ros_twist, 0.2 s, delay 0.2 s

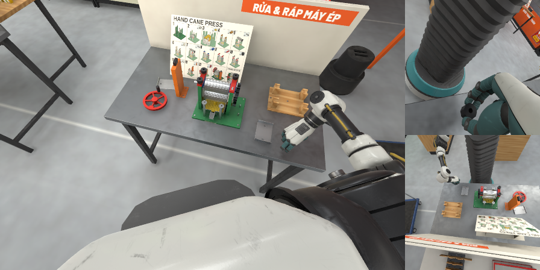R 269 -466 51, 0 0 -100, -29 96 0, 17, tips 15 31 123, 24 63 125, 7 62 125, -10 40 60, -21 39 54. Base. Camera 54 -23 733, 47 -12 -87, -25 -97 0

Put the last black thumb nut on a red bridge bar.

twist: {linear: {x: 0.000, y: 0.000, z: 0.000}, angular: {x: 0.00, y: 0.00, z: 0.00}}
gripper: {position: 0.003}
thumb: {thumb_x: -0.004, thumb_y: -0.036, thumb_z: 0.016}
index: {index_x: 0.005, index_y: 0.019, index_z: 0.005}
middle: {middle_x: 0.000, middle_y: 0.020, middle_z: 0.009}
ring: {ring_x: 0.001, ring_y: 0.004, ring_z: -0.007}
little: {little_x: 0.000, little_y: 0.005, little_z: -0.004}
cmd_vel: {linear: {x: 0.000, y: 0.000}, angular: {z: 0.00}}
